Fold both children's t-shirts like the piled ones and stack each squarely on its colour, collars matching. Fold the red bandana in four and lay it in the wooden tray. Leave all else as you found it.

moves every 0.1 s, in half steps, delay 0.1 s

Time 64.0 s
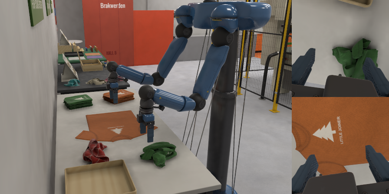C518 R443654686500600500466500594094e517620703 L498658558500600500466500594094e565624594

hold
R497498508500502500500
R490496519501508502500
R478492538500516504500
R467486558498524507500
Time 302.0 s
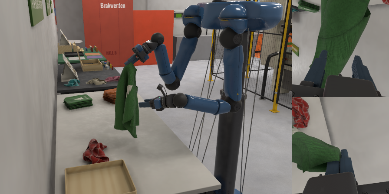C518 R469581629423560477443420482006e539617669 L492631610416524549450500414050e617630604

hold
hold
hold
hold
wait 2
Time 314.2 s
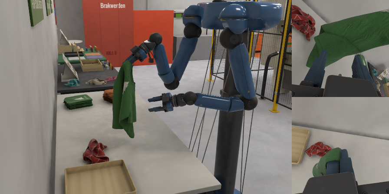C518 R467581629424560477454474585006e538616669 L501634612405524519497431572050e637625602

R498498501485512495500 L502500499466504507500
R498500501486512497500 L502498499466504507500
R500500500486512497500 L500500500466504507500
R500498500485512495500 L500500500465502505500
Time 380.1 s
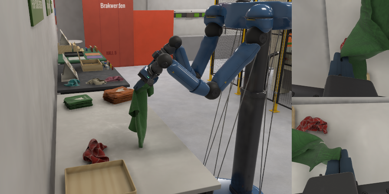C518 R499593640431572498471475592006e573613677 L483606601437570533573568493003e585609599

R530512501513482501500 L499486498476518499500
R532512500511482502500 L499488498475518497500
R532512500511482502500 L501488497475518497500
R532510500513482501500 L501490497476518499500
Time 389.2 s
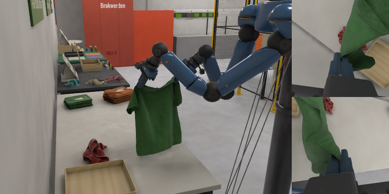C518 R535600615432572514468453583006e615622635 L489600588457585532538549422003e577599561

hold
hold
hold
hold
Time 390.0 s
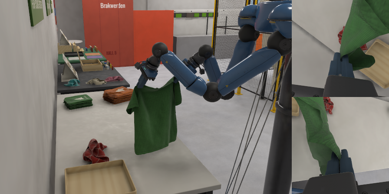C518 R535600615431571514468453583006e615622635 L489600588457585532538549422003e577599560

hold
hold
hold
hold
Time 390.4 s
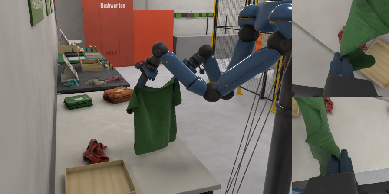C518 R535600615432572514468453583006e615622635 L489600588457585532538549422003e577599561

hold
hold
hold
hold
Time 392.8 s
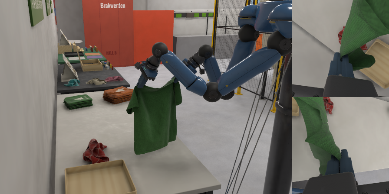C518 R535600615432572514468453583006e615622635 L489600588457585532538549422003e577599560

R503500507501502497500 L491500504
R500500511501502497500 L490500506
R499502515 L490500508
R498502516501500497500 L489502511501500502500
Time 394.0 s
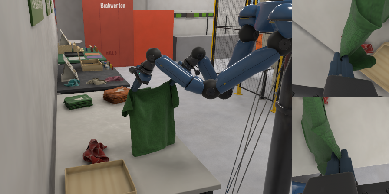C518 R531608627439577517466455583006e615623641 L480608598455584531538549422003e576597565

R486534529500500494500 L485536527500498504500
R485538527498500494500 L485536527500498504500
R484538530498500494500 L484538530500500504500
R483538532500500494500 L483538532500500504500
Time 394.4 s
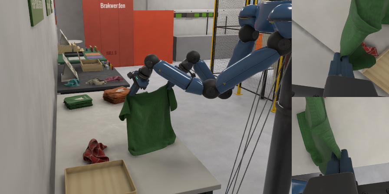C518 R528617633443580516464458583006e616624645 L477617604453583531537550422003e577597568

R484540532500500494500 L482538531498498505500
R484542530500500494500 L482540531498498505500
R482542531500500494500 L484542532500500504500
R481542533498500494500 L484542532500500506500
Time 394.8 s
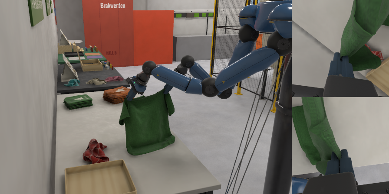C518 R524626640447583516462460583006e617625649 L472626611450582529536550421003e576596571

R481544533500502496500 L483544532
R483544532500500494500 L483544532500498504500
R484540530500500494500 L484540530500498504500
R489530521 L490532523
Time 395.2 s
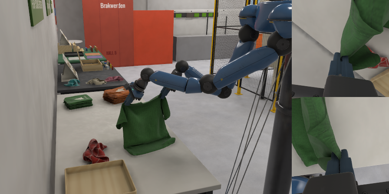C518 R520636647451586515460462583006e616625652 L468635618447580529535551422003e575593575

R492520514499500498500 L494518513
L500508504501500502500
R501500502
hold
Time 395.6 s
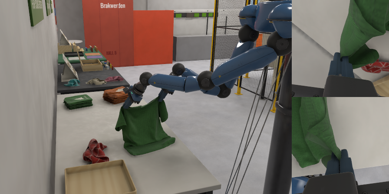C518 R518641651453587515459464584006e616625653 L467641621446579529534552422003e573589577

hold
hold
L500500500
hold
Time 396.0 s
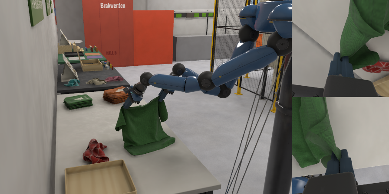C518 R518641651453587515459463584006e616625653 L467640621446579529534552422003e574590577

hold
hold
hold
hold
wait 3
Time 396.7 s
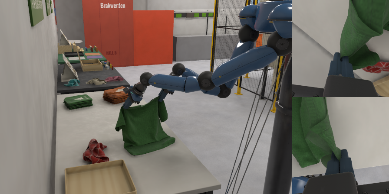C518 R518641651453587515459464584006e616625653 L467641621446579529534552422003e574590577

hold
hold
hold
hold
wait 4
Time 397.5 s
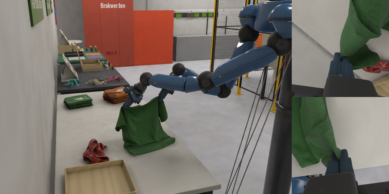C518 R518641651453587515459464584006e616625653 L467641621446579529534552422003e574590577

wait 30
R501498497
R502498495 L502498495 B501500499
R504500494 L505498492 B502500498
R505500492 L506500489500498500500 B503499497
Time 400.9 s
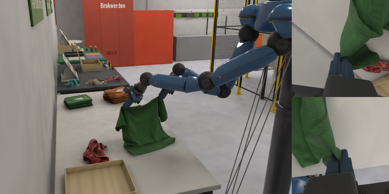C518 R518640651453587515459464584006e616625653 L467640621446579529534552422003e574590577

R506500489500498500500 L508502486 B505498496
R508500488 L509500484500498500500 B506498496
R509500486500498500500 L510502481 B506498495
R510500481500498500500 L513500478500498500500 B507497494
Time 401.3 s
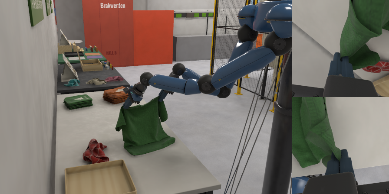C518 R518640651453587515460464584006e616626654 L467641621446579529534552422003e574594577

R513500478500496500500 L518498474 B509496493
R515500477 L517498472498496501500 B509496493
R516500475500496500500 L516502470 B510496492
R517500472 L519502467500496500500 B511496491
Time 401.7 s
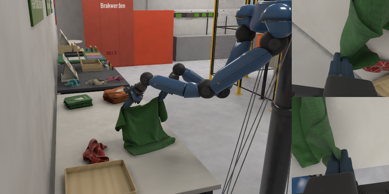C518 R518641650453587515460463584006e615626655 L467640621446579528534552422003e574600577

R517500472500496500500 L520500464500496500500 B512495491
R517500468500496500500 L522500462500496500500 B512495490
R519498467500496500500 L523498459500496500500 B513495490
R519498467500496500500 L525500458500496500500 B513495489
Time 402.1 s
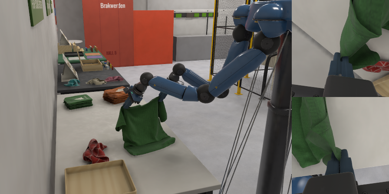C518 R518641650452587515460463584006e615627658 L467640621446579529534552422003e573607578

R521498466499494498500 L527500458500496500500 B514494489
R522500463 L526500456500496500500 B515494488
R522500462500496500500 L525500454499494498500 B515494488
R522500462500494500500 L526502456499494498500 B515494488
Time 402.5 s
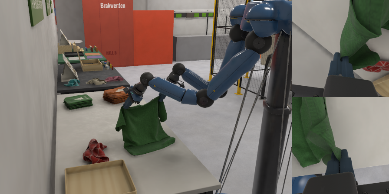C518 R518640650453587515460463584006e613628661 L467640621446579529534552422003e572613578

R524500463498494501500 L529500452500496500500 B515493488
R523500461498494501500 L531500452500496500500 B516493487
R523500461500496500500 L529500452500494500500 B516494487
R524498463500496500500 L527500453500494500500 B516494488
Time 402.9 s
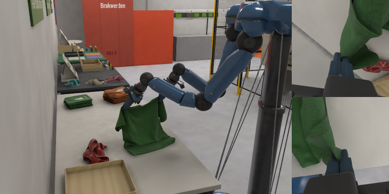C518 R518641650452587515459463584006e612628665 L467640621446579529534552422003e571618580

R522500462500494500500 L526500451500496500500 B515494488
R523500459500494500500 L528500451500496500500 B515494488
R523500461500494500500 L530500454500494500500 B515494488
R524498463 L528498455 B515493488
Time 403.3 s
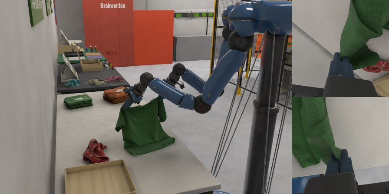C518 R518641650452587515459463584006e610629668 L467641620446579529534552422003e570622582

R523500465499496498500 L526498456500496500500 B515494488
R521500466499494498500 L525500458500494500500 B514494488
R519500465 L523502459 B513494489
R519498467500496500500 L523500459500496500500 B513495490
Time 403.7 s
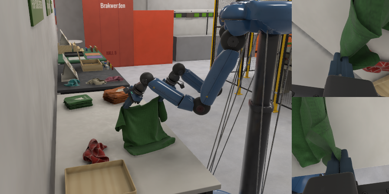C518 R518641651453587515459464584006e608629672 L467641621446579529534552422003e570625584

R518498469500496500500 L524498463498496501500 B513496490
R516500470500496500500 L522500463498496501500 B512495491
R515500473500496500500 L519500465500496500500 B511495492
R517500476 L518500469 B510496492
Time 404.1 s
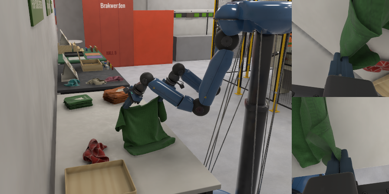C518 R517641650453587515459463584006e606629675 L467641621446579529534552422003e569627586

R515500477498496501500 L516498475500496500500 B509497492
R513498478 L516500475 B508497493
R512498480500498500500 L514498475500498500500 B507497494
R509500484 L512500480 B506497495
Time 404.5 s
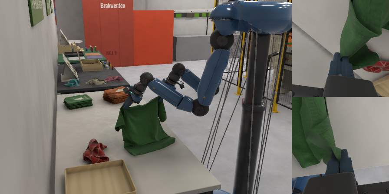C518 R518640650453587515459464584006e605629677 L466641621446579529534552422003e569629588

R508500486500498500500 L509500486500498500500 B505498496
R507498491500498500500 L508498488 B505498497
R506498493 L506498489 B504498497
R504500494 L503500492
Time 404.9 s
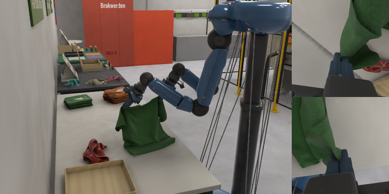C518 R517640651453587515459463584006e604629679 L467640621446579529534552422003e569629589

hold
hold
hold
hold
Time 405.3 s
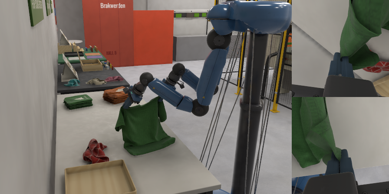C518 R518640650453587515460463584006e604629679 L467640621446579529534552422003e569629589

R500504500 L500504500
R500514500e500516500 L500516500e500516500
R500530500e500534500 L500530500e498534501
R500542500e500544500 L500544500e500544500
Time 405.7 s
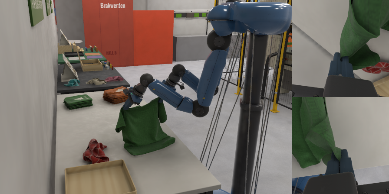C518 R518643650453587515460464584006e604631679 L467643621446579529534552422003e569631589

R500552500e503544503 L500552500e504544499
R500550500e503542503 L500550500e504542499
R500542500e501540502 L500542500e500540500
R500538500e500540500 L500538500e500540500
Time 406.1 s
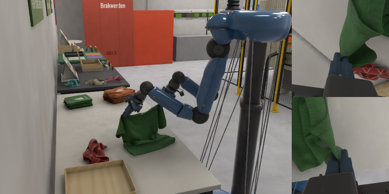C518 R518654650453587515460463584006e604640680 L467654621446579529534552422003e570640589

R500538500e500540500 L500538500e500540500
R500538500e500540500 L500536500e498540501
R500530500e497540497 L500530500e496540501
R500514500e494528496 L500516500e494528502
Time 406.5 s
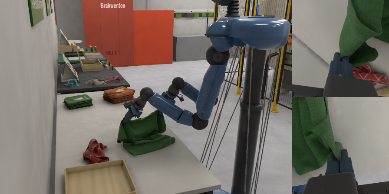C518 R518663650453587515460464584006e604649680 L467662621446579529534552422003e569649589

R500502500
hold
hold
hold
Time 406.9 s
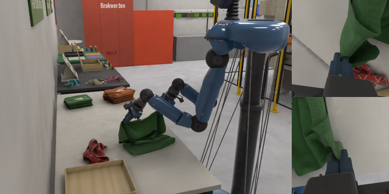C518 R518663650453587515460464584006e603652679 L466663621446579529534552422003e569652589

hold
B501499500
B506495500
B514487500
B522479500
